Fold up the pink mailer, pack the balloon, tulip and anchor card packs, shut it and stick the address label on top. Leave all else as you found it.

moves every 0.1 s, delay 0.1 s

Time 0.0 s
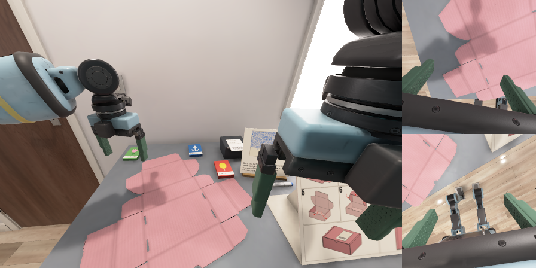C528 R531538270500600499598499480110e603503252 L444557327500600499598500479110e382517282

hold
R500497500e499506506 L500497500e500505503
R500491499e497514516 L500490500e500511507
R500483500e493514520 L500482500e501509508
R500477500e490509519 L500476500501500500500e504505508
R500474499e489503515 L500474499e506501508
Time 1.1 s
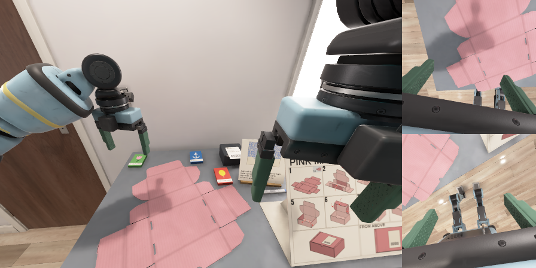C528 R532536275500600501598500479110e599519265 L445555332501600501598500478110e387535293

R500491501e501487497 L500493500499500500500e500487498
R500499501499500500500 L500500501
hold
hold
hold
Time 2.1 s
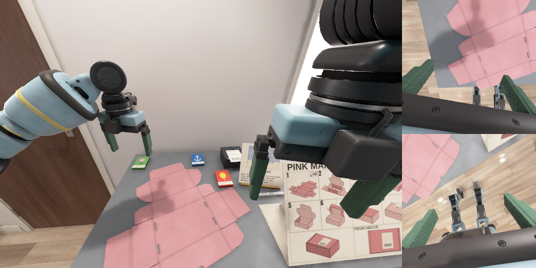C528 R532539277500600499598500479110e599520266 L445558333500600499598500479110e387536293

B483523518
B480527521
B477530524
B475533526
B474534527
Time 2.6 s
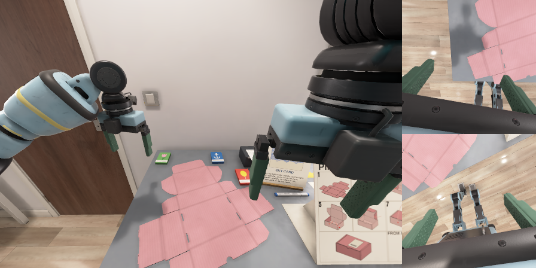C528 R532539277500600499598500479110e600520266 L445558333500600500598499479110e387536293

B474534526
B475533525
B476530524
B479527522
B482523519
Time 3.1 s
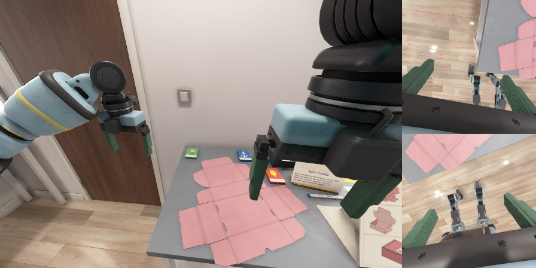C527 R532538277501600499598499479110e600520266 L445558334501600500598499478110e388536294

B486518514
B491513510
B495507505
hold
hold
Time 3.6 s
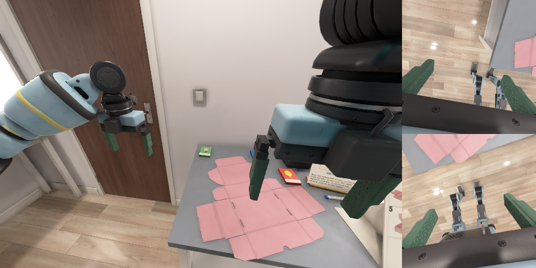C528 R532538277501600499598499479110e600520266 L445558333501600500598499478110e388536294

hold
R500500500
hold
hold
hold
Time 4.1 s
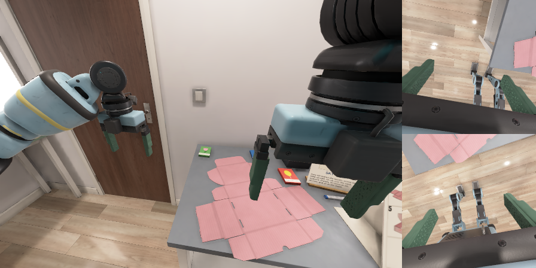C528 R532538277500600499598499479110e600520266 L445558333501600500598499478110e388536294

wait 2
R498501499499501501500
R497501497497502502500
R496501495495502503500e502500499
R495502494494503504500e503500498
R493502492493504505500e503500498
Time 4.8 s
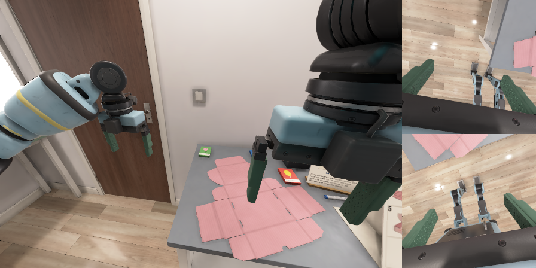C527 R530539275496600493597502476110e601520266 L445558334501600500598499478110e388536294

R492501491491505506500e503500498
R490500490489507507500e504502498
R489500488487508508500e504503498
R487497487485509508500e504502498
R486494487483511509500e505501497
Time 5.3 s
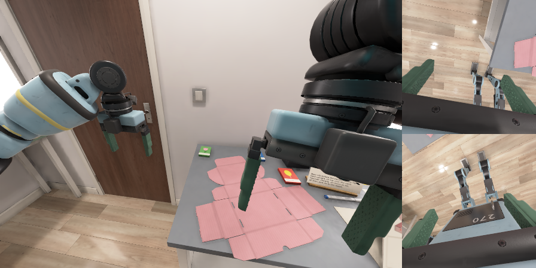C528 R525539269481594473592507461110e603521265 L445557333501600500598499479110e388536293

R485492488481512509500e507502496
R484489489480514510500e507503496
R483484490478515510500e507503496
R483480493476516510500e507503496
R482476497474518510500e507504496
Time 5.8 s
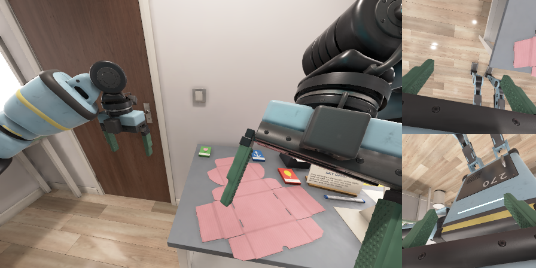C528 R516531263454572448577502436110e606522263 L445558334501600500598499478110e388536294

R483473502471519510500e508504495
R484469508469520510500e509504494
R486465515467521509500e509504494
R488463524465522509500e508505495
R490462532463522510500e509505494
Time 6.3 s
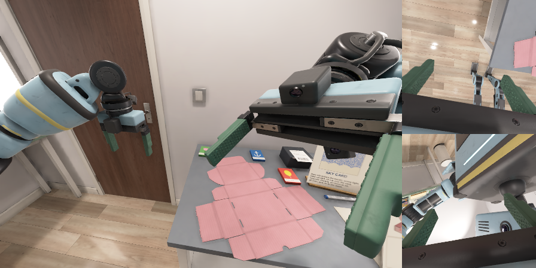C527 R507513269423526442549467419110e610524260 L445557333501600500598499478110e388536294

R493464541461523510500e509503493
R495467550461523510500e508504494
R496473555463523510500e505502496
R495482557466523509500e503500497
R493492555470523507500e501500499
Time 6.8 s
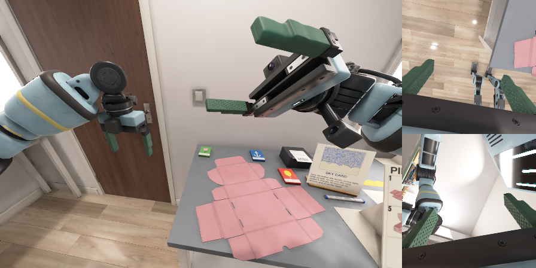C528 R504497297404480480528422444110e613525257 L445558333501600500598499478110e388536293

R493502553473522504500e499500501
R495510551474522502500e498497501
R498520550473522501500e498498501
R501527548473522499500e498498501
R506533546473521497500e497498502
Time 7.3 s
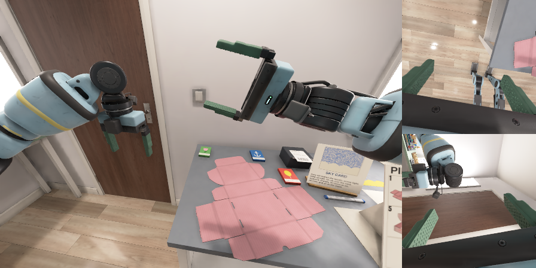C528 R502505326407480532515403482110e612524258 L445558333501600500598499478110e388536294

R510536541473521496500e497495501
R514537536472521497500
R518533530473521498500e498493499
R522529525473521499500e498493499
R525524521474521500500e498493499
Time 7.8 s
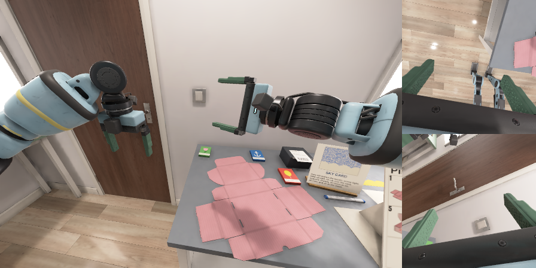C528 R513525346430515570514407534110e611521258 L445558333501600500598499478110e388536294

R527519516475521501500e498494499
R528517511476521503500
R528516506477521503500
R528515501478521503500
R527515497479520503500
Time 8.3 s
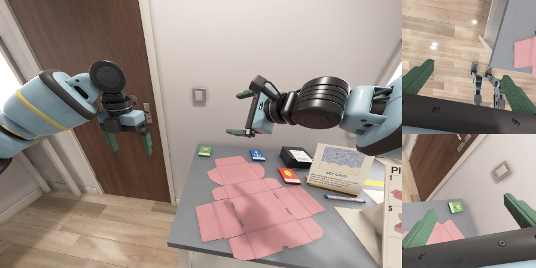C528 R528534349459546579538430561110e610517257 L445557333501600500598499478110e388536294

R526514493480519502500e499494498
R525513490481519501500e499496499
R524512488482518501500
R522511486484517501500
R520509484485516500500
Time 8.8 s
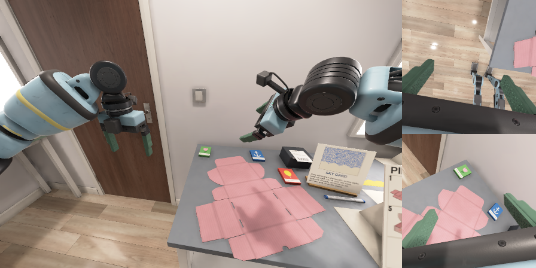C528 R541541343483570569561453563110e610514256 L445558333501600500598499478110e388536294

R519507482486515500500e498495499
R517506482487514499500e499497499
R515505483488513499500e499497499
R513503483490511499500e499496499
R512503484491510499500e499496499
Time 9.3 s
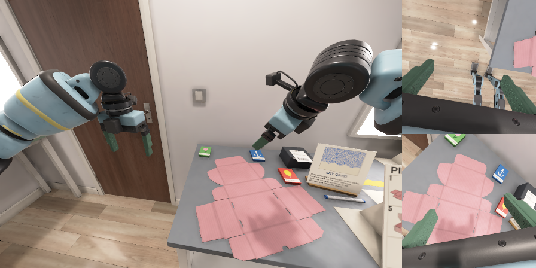C528 R549544334498583555575465557110e609512255 L445558333501600500598499479110e388536293

R511502485492509499500e499497499
R509502487493508498500
R508500489494507498500
R506500491495505499500
R505500492496504499500
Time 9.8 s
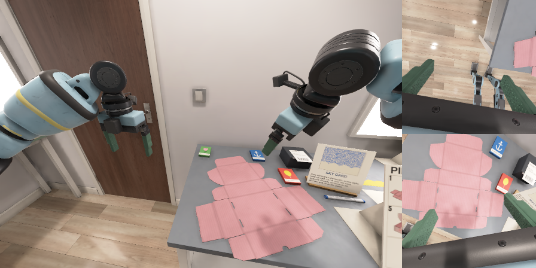C528 R554544327507589544581469550110e609510254 L445558333501600500598499479110e388536294

R504500494497503499500
R502500497498502500500
hold
hold
R507518492499494499460 L526509501500500499460e511490506
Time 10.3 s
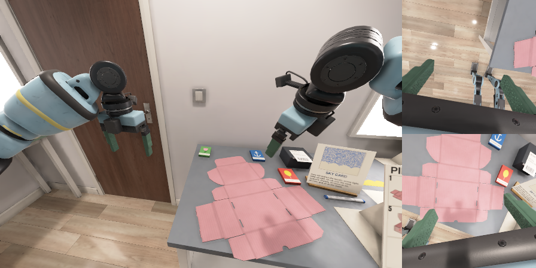C528 R555544326509591541583470548110e609509254 L445558333501600500598499478110e388536294

R514535483497487497460e513509493 L552517503501499497460e522481511
R518539482494480496460e525525488 L562520503502497494460e525486512
R516535483493475496471e523529490 L561520503503495489460e523499512
R513533484492474496500e519522489 L560521503504495487460
R511531485492474495500 L560519503505495487460e524516513
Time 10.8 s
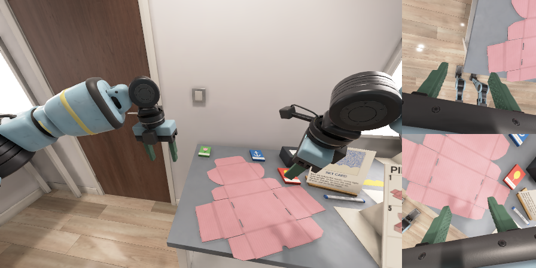C528 R563563317501594533556472578060e620520248 L476568335514599504598487484053e400533300

R513532485492474495500 L561520503504494487460
R514533485492473495500 L562521503504494486462
R514532485493473495500 L561520504504495486500
R513532484493474495500 L560520503504495487500
R513532484492474495500 L561520503504495487500e531516507
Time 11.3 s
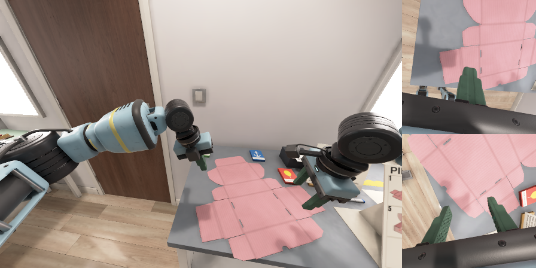C528 R570581308497598518509482598060e626530243 L509579336536592513593465492000e416543306

R513534485492475495500 L561520503504495487500
R512541487494481497500 L561520503504495487500
R509545488497489498500e506516494 L559523503503495489500
R506529493499495499500 L552530503502497493500
R502509498 L542534502e536518497
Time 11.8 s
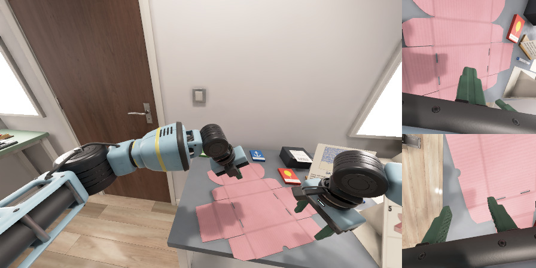C528 R575600302498600509479491597060e629538241 L540592337552583521585448497000e437553308

L524523501e524509498
hold
L500501501
hold
R499504500 L502503501501501500500
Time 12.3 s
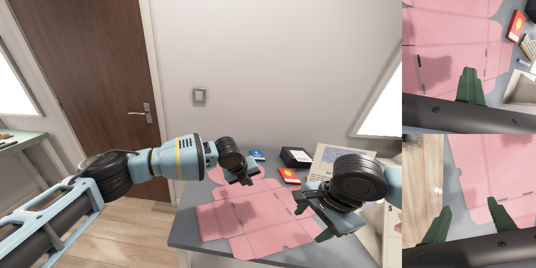C528 R576600302498600509479491597060e629538241 L547598338552582522585447497000e443555307

R496522502 L511516502504507498500
R491542503 L521530504507513496500
R489551504 L526537505509516495500
R490548504e491518514 L527537505509517494500
R494535502 L526537504509517494500
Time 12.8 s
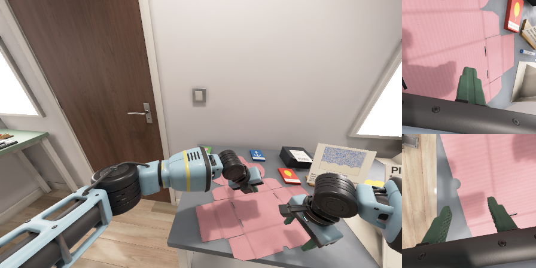C528 R571620303498600508479491597060e626546246 L557612340563576518577443472000e450566304

R498520501 L524535504509516495500
R500509500 L515529502506510497500
L505522500
L500512500
hold
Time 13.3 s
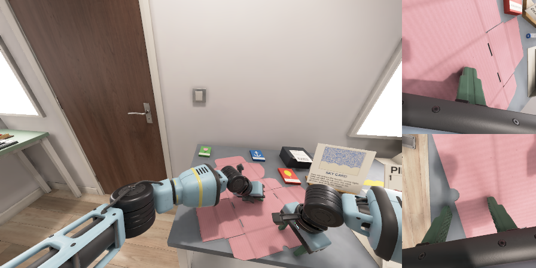C527 R571625304498600509479491597059e625549248 L565624341570570515568442455000e457575300

hold
R498502511 L501511493e501501499
R496501521 L502514488e500502499
R496501519 L503515487
R498500513 L503515487
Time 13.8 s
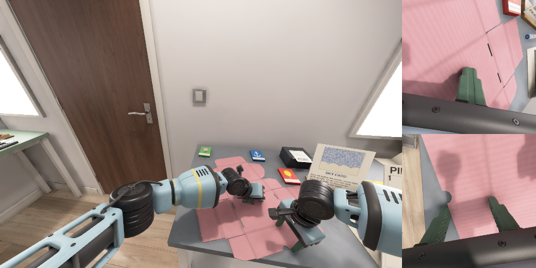C527 R570626308499600505479495598064e623549252 L565625341570569518568442455000e456575301

R498495513
R498491513
R498486513505500501507
R498484513504500501500
R498483515
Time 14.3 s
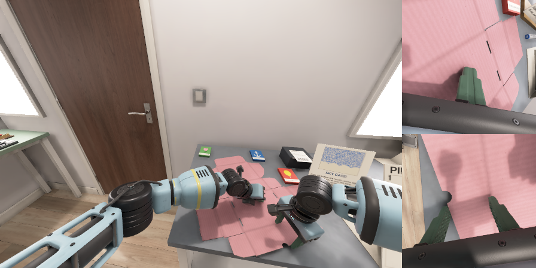C527 R570622309499600505479494598063e622548252 L565624340570569518568443455000e456575301

R497483517
R497483519
R499489511
R500492506
hold
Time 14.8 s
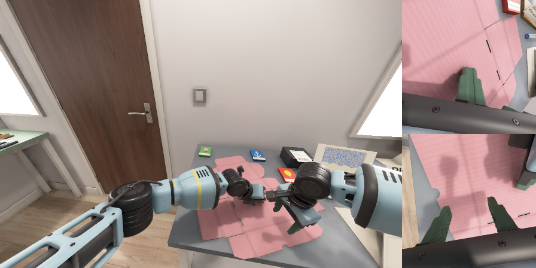C527 R568615315498600509479491597060e621545254 L565624340570569517568442455000e456574300

hold
R501500501
R501499499 L502515491
R503494490502500501500 L501512496
R506491481504500501500 L500510501
R507505477505500501500 L500509502
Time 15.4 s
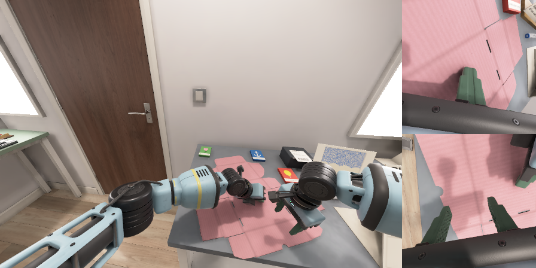C527 R569612311497599512479488597060e624544250 L565624340570570516568442455000e457574300

R505523478506500501500e515507479
R503530488505500501500
R501526498503500501500
R501520500495500500500
R501512499489500498500
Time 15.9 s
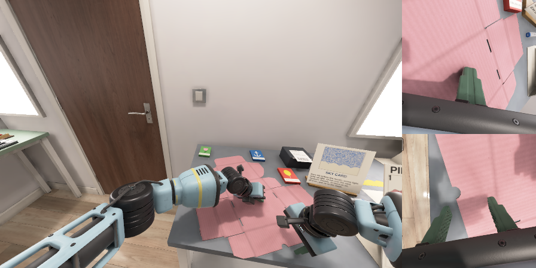C527 R571624304496599516479483596060e627549245 L565624340570570514568442455000e457574300

R500505500492500498500
hold
R501501500499500500500
hold
hold
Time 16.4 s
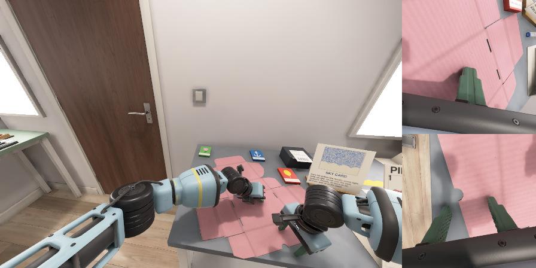C527 R571625304498600509479491597060e626549248 L565624340570570514568442455000e457574300

hold
hold
R501502502
R502502503
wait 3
R501502507 L501513497
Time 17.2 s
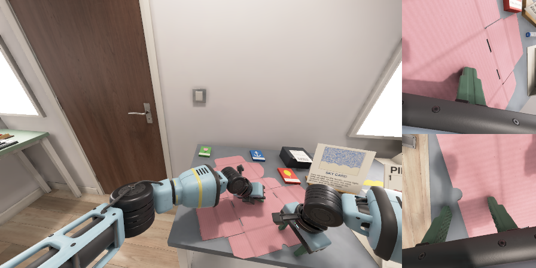C527 R571625304498600508479491597060e625549248 L565624340570570514568442455000e457575300

R500502513 L502517493
R499502517 L502518492
R498502516
R499502512
hold
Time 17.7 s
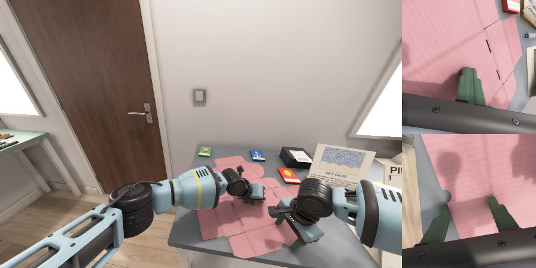C527 R570626309499600506479494598063e623550252 L565624341570569517568442454000e456575301

hold
R499501512 L503520490
R499500515504500501507 L503521488
R499496515
R498491514
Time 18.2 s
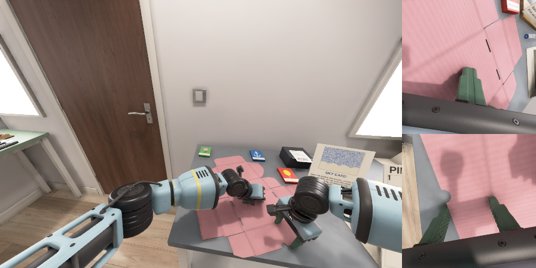C527 R571625310499600505479495598064e622550253 L565624340571568518568442454000e456575301

R498486513
R498485513
R498484514e499490501 L503519491
R497485515 L503518492
R497485517 L502517492
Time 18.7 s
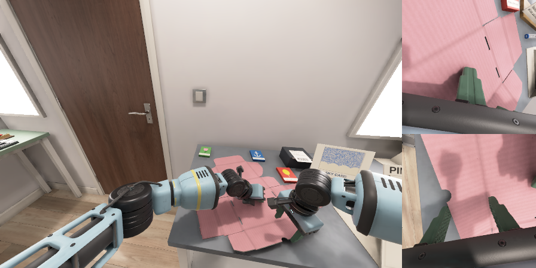C527 R570619312499600506478494597063e622546254 L565625341570569518568442455000e456575301

R497488518
R498493516
hold
hold
hold
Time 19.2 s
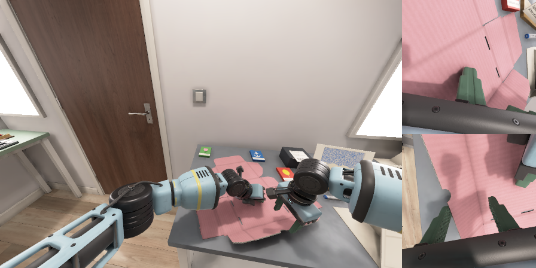C527 R569614315499600506478494597063e620545255 L565625340570569518568442455000e456575301

R501498501505500501500 L501513496
R503495493508499502500 L501510499
R506507484508499502500 L500509500
R506523479506499502500
R503530487505500502500
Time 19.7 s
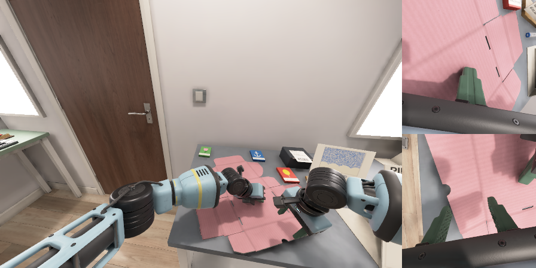C527 R571617309496599516477483596060e627547246 L565625340570570515568442455000e457575300

R500526499505500501500e503511495
R499516507505500501500e500505500
R498504511506500502500
R499493509510500503500
R500486506513499504492
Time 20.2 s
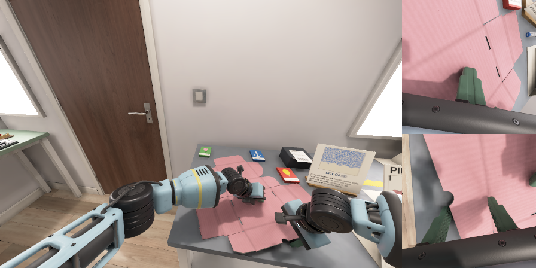C527 R570623311493595529478470593060e628550243 L565625340570570515568442455000e457575300

R500482504509497509500
R499482507504495514476
R499488510498493516500
R499494511495492517461
R500500510494492518500
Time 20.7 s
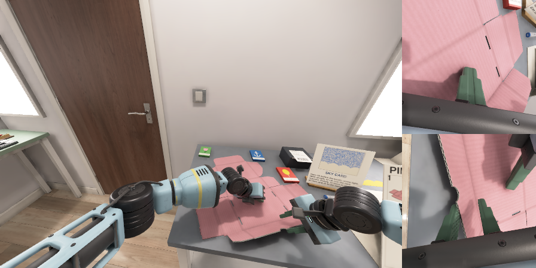C527 R570615313467589531479461590017e633550236 L565625340570570515568442455000e457575300

R500505507495493517500
R500505504497496511500
L499506500
L494492504
R501506502497500500500 L485476506499501502524
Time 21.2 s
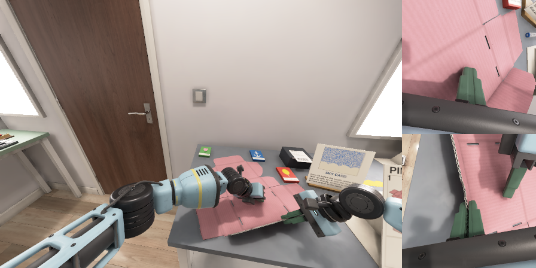C527 R569614315451583525479461590003e633553235 L563622341569571515568442455000e456574300

R500503505488500498500 L470473502503507503500e467482514
R498499507479500496500 L459481493506514505500
R498496508476500495500e476489540 L454488490507517507500
R495494506478501495500 L455487490508518507500
R480494499486505497500 L455487488508518507500
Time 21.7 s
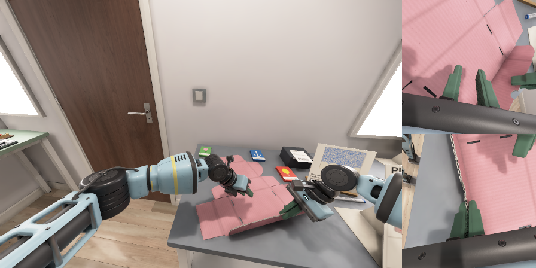C528 R568612318457590498478491597003e624549249 L543613337565575507560455434024e435566305

R465498491494509499500 L454487488508518507500
R458500488499510501500 L454487488508518506500
R458500488500511501500e496495505 L454488488507518506500e463486497
R458500488499511501500e494493507 L454488488507518507500
R458500488499510501500e491494510 L454488487508518507500
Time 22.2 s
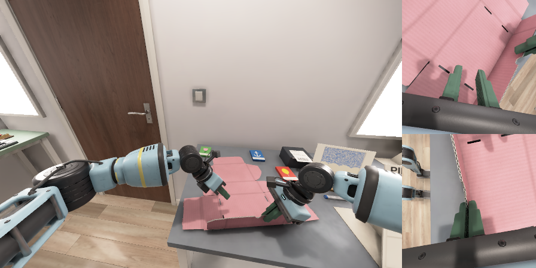C528 R547612313458591503498495600002e620547254 L518606331557582499538472412024e414560305

R457500488499510501500e487495514 L454490485508518507500
R458500488499511501500e486495515 L454492483508518507500
R458500487499511501500e484495516 L455493481508518507500
R461500488499510502500e482496516 L457495478508518507500
R476506493499506501500 L460498473508518507500
